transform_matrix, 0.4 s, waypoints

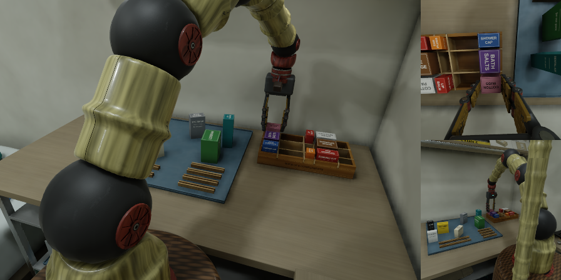R 686 -312 92, 0 0 -100, 18 98 0, 48. Base. Camera -209 -159 515, 87 7 -49, 9 -100 1
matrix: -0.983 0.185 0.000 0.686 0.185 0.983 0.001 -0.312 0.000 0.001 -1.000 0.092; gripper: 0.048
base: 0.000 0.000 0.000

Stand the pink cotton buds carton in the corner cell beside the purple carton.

matrix: -0.983 0.185 -0.001 0.687 0.185 0.983 0.002 -0.312 0.001 0.001 -1.000 0.091; gripper: 0.063
